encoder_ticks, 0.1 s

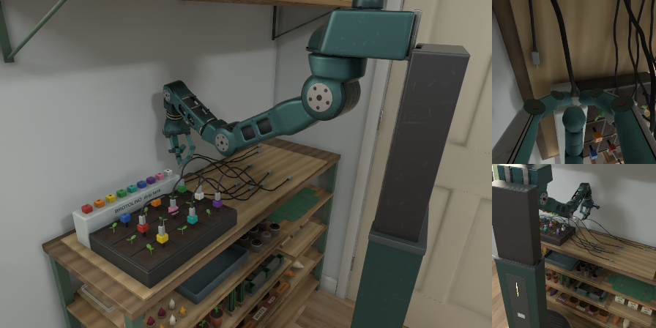R joints 12 53 67 -11 -100 -157, 602 -113 987, -24 17 -95, -74 60 30, 15, tips 0 -11 154, 14 8 151, 18 -11 99. Torso joints 675. Base. Camera -101 779 1476, 41 -82 -41, -89 -46 3
2182,2646,2812,1924,916,259,15,0,-11,154,14,8,151,18,-11,99,675,0,0,2048

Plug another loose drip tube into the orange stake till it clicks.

2053,2638,2859,1717,865,212,0,0,8,143,-9,-5,135,19,-10,99,675,0,0,2048
